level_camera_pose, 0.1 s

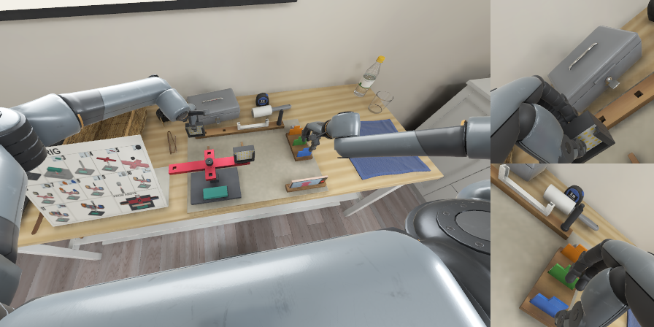R 263 595 465, 0 100 -6, -16 6 98, 38, tips 17 19 124, 26 74 124, 6 74 125, -13 40 66. L -212 561 535, 0 100 1, 16 1 -99, 16, tips 16 -29 123, 25 -60 125, 6 -61 124, -13 -42 57. Base. Head -10 58. Camera 704, 0 85 53, 100 0 0
R566649366500600494484506598038t500500500i500500500m500500500r500500500 L447640384500600501516501401016t500500500i500500500m500500500r500500500 B500500500 E500500

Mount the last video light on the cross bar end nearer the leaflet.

Rm500499500r500500499 L445635373500600500516500401001t506463483i498521491m500518491 E500499
